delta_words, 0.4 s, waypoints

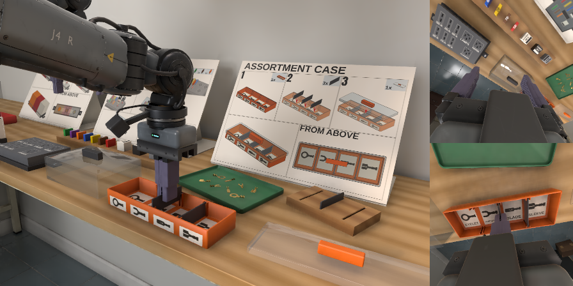R -78 236 514, 0 100 0, 81 0 -59, 1. L -324 88 768, 0 100 0, 100 0 -9, 94. Base. Camera 281, 1 27 96, 100 -2 0

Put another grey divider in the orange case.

R down 14 tipaway 0 close 1 L left 1 away 1 tipaway 0 B500500500
